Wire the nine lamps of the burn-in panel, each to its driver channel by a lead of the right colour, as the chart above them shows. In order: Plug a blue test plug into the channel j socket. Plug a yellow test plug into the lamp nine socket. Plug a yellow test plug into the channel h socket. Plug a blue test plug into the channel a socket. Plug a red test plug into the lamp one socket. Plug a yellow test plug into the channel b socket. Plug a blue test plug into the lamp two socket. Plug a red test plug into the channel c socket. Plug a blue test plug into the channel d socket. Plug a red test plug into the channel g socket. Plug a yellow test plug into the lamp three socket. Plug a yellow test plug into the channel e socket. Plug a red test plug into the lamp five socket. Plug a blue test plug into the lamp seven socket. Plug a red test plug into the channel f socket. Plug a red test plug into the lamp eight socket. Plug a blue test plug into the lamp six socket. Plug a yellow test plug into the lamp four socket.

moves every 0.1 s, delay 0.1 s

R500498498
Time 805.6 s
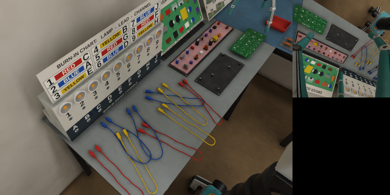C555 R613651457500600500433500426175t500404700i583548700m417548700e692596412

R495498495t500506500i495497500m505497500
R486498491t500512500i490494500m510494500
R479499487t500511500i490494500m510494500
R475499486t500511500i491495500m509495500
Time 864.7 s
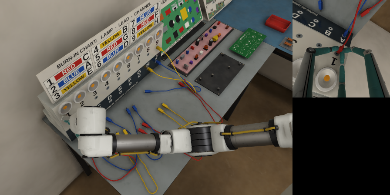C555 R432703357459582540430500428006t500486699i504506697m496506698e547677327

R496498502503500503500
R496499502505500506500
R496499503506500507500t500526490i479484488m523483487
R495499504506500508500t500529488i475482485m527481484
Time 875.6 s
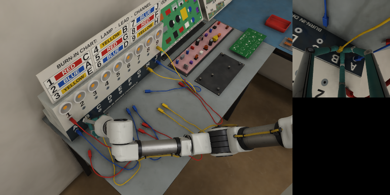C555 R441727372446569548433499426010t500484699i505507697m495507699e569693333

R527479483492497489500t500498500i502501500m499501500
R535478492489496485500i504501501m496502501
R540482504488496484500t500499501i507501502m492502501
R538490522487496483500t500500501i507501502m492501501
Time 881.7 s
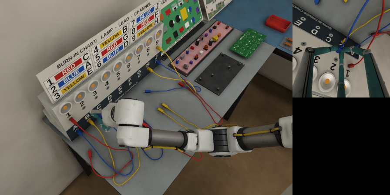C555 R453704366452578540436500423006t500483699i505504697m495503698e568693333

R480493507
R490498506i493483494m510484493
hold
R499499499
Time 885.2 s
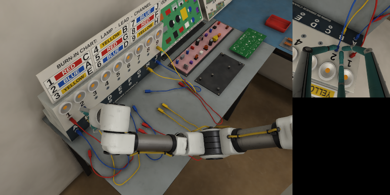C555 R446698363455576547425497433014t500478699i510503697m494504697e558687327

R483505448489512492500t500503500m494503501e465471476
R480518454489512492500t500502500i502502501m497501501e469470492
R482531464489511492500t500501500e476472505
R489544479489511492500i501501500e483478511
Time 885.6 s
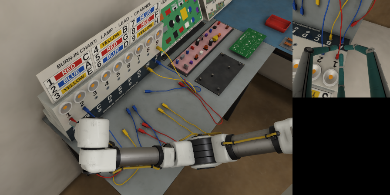C555 R443700345469585542417497445024t500481699i515508699m485509699e546678318

R494549490489511493500m499501500e488483508
R498548497489511493500e489485508
R499542500489510494500e488485504
R499531501492507496500e492489502
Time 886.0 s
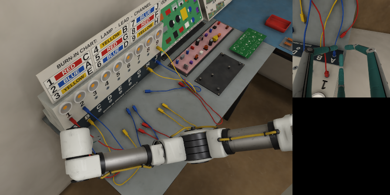C555 R440717339483592534410499457025t500481699i516509699m484510699e541672321

R500522500
R501512498
R501505498
hold
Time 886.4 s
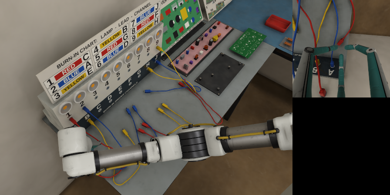C555 R440726339489595529407500463025t500481699i516509699m483510699e539669321

hold
hold
R499503502500502500500
R498508504500503500500
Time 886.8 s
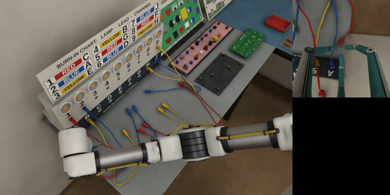C555 R440727339488595529407500463025t500481699i516509699m483510699e539670321

R498513503500505500500
R500514501500506500500e496494499
R503514500501507500500e497496501
R504513500501506500500e499498503
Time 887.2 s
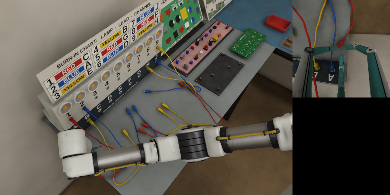C555 R440732340491595529405500469025t500481699i516509699m483510699e538668320

R504513500500504500500e500499501
R502512500
R501510499
R501507499
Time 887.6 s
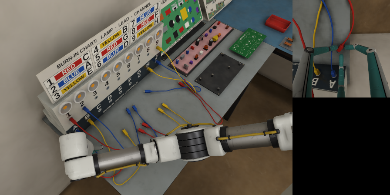C555 R441736341492595530404500474025t500481699i516509699m483510699e538668321

hold
Ri502501501
R501502500t500502500i501500501m502499500
Rt500504500i499499501m504498500
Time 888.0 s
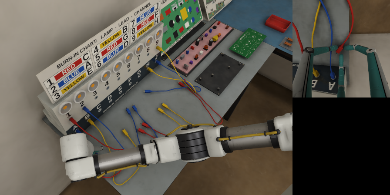C555 R441737340492595530404500474024t500481699i514509698m483510699e538668320

Rt500504500m504498500
Rt500504500i499499501m504498500
Rt500499500i503501502m504497500
Rt500501500i502501502m501499500
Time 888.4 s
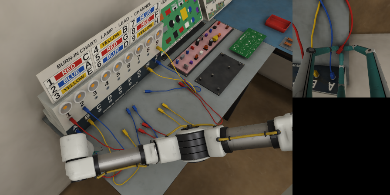C555 R441737340492595529404500474017t500484700i512508698m488508700e538668320

Rt500506498i497497499m506496497
Rt500508498i495497499m506496497
R502502501502501500500
R502502498508501502500
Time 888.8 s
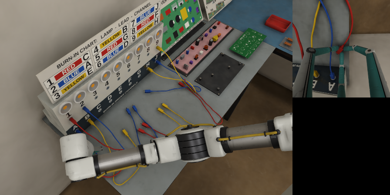C555 R441738340492595530404500474013t500485699i510508698m491507698e538668320

R502503496515500504500
R502504494520500506500
R503505494523500506500
R503505495523500506500
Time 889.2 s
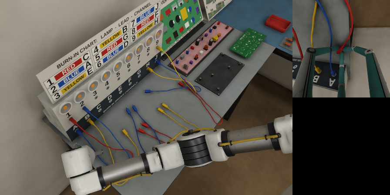C555 R441738340488588546403500474012t500486699i508508697m491507698e540671318

R503505495522500506500
R502503497516500504500
hold
R501502500503500501500
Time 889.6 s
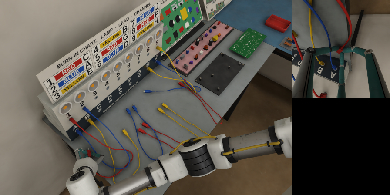C555 R441738340483575564403500474011t500485699i506508696m491507698e542674313

hold
hold
Rt500509497i499495499m507494497
Rt500517494i489489495m517488492
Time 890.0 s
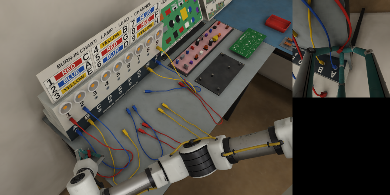C555 R441738340482574565403499474010t500485699i505507696m492507698e542674312

R501501495t500526489i478483488m527482485
R502500489t500528488i477482487m527481484
R502498483i477482487m527481485
R502496481
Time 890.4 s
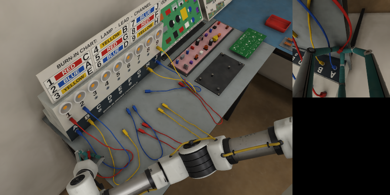C555 R441738337482574565403500474007t500487698i503507696m495507697e542674310

R503489485500498500500
R504481492500496500500t500519493i486486493m518485491
R506469498499493499500i487487493m517486491
R508459500499491499500
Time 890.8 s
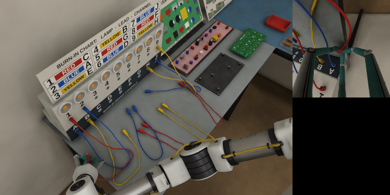C555 R442734333480574565404500471007t500487698i504507696m496507697e543676311

R510448505499491499500i486487493e509506532
R511441509499490499500t500522492i483485491m520484489
R511438515499490499500t500524491i480483489m523482487
R513440519500490499500t500527489i477481487m526480485
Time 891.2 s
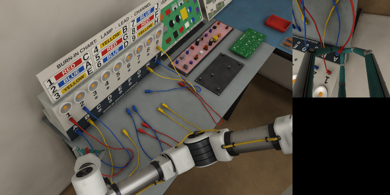C555 R444716335473575560409500460007t500487698i504507696m496507697e547679321

R518450529500491499500
R523462539500491499500
R528476548499491499500
R530489553499490499500t500519493i485486492m518485490
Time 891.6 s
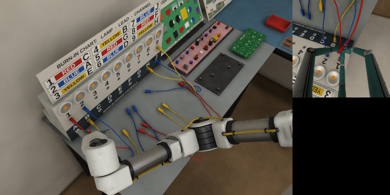C555 R450700346467576556414500449007t500487698i504507696m496507697e551679334

R530503552499490499500i486487493m517486491
R528516548500490499500e545510542
R523532538500490499500e546511535
R517546530499490499500
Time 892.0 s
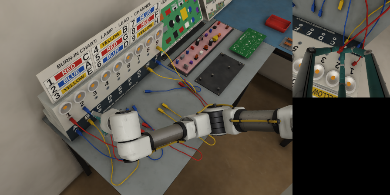C555 R460702364461577550421500439007t500487698i504507696m495507697e565683350

R509553527499490499500
R503553527499490499500
R493542528499490499500
R486529526499490500500t500520493i485486492m519485490
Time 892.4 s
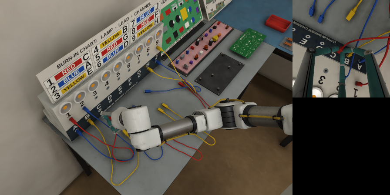C555 R462720374456578545429501429007t500487698i504507696m495507697e579687358

R483515520t500523491i481484490m522483488
R486508514t500526490i478482488m525481486
R491502507t500524491i481484489m523482487
Rt500519493i486487493m517486491
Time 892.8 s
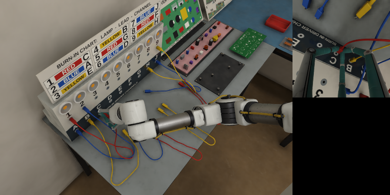C555 R457727381453579541434500424007t500487698i504507696m496507697e580685361

hold
hold
R497500501499500499500t500521493i484486492m519484490
R494501503499501499500t500522492i482485491m521483489
R492500505499501499500t500523491i482484490m521483488
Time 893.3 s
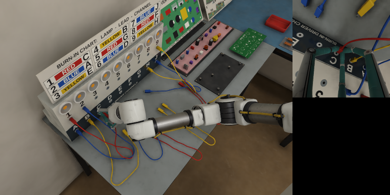C555 R456727381453579540434500424007t500487698i504507696m496507697e579684361

R493499504m522483488
R494498504501501501500
R496499502503500503500
R496499502505500506500
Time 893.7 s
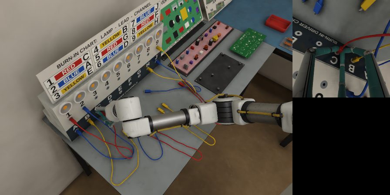C555 R454727384455579540434500425007t500487698i504507696m496507697e576683360

R495499502506500507500t500526489i478482487m525481485
R494498503507500508500t500530488i474480485m528479483
R493498504506500507500t500532486i470478482m532477480
R492498504505500506500m531477480
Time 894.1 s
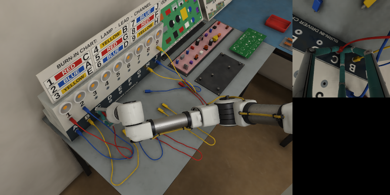C555 R453727384450574545433500426006t500487698i504507696m497507697e579685360

R491498505t500532486
R492498504502499503500
hold
hold
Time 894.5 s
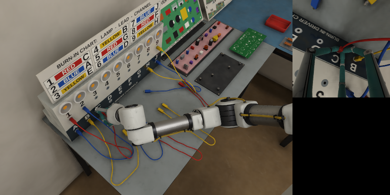C555 R452727385447570548433500426006t500487698i504507696m497506697e580686359

hold
R498498500
R501499497t500525490i477484488m524483486
R502500497t500509497i492494497m509494496
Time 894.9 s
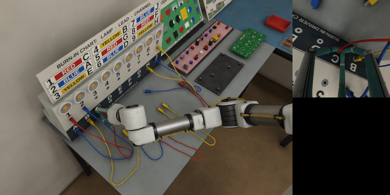C555 R452727385446569548433499426006t500487698i504507696m497506697e580686359

R502499496t500499500i501500500m501500500
R507495492t500499500i501500500m500501500
R514490487500501499500t500499500i502501500m499501499
R525482482495504495500t500499499i501501499
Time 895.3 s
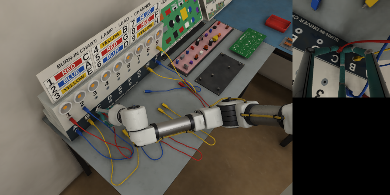C555 R454727383446569548433499425011t500484699i506508697m495508698e583687359

R534476484490508491500t500498500i502501500m499501500
R542478499486510488500i505501501m493502501
R547483518485511486500i507501503m492502502
R550489534485511486500i506501502m492501501
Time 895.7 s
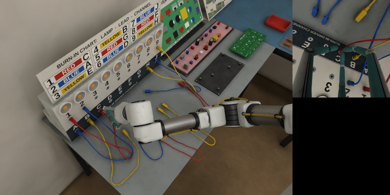C555 R466721381457579543427498432017t500482699i510509697m490509698e584687360

R548493542484512486500i504500502m496500501
R540502540484512486500t500499501i503500501m497500501
R531509533485511487500
R520516520490507490500
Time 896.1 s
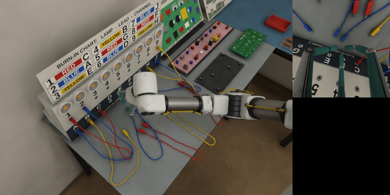C555 R483721394476592532418498443024t500481700i516509700m484510700e587684366

R511517510
R504512502
hold
hold
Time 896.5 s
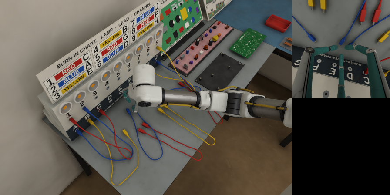C555 R487727398483595526416500446025t500481700i516509700m484510700e586683367

hold
hold
R501505499500501500500
R501511498
R502519498500502500500
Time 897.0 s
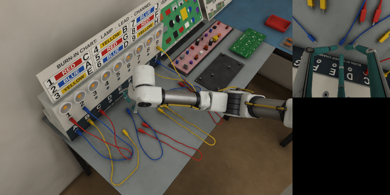C555 R487727398483595526415500447025t500481700i516509700m484510700e586683367

R502523497500502500500
R501521497500502500500
R500515498
R500509499
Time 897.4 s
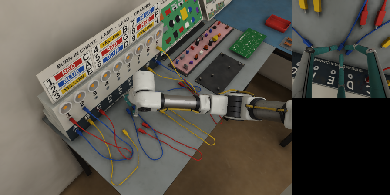C555 R488735397484595526414500449025t500481700i516509700m484510700e588685365

R501506499
R501504499
hold
hold
